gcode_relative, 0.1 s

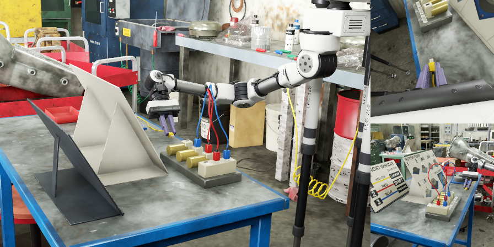R 694 -178 31, 1 76 -65, 100 -2 0, 15. Base. Camera 1314 1380 527, -38 -88 -27, -92 39 3

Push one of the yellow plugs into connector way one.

G91 G1 X0.3 Y1.0 Z7.0 A0.0 B0.0 C0.0 S8.0
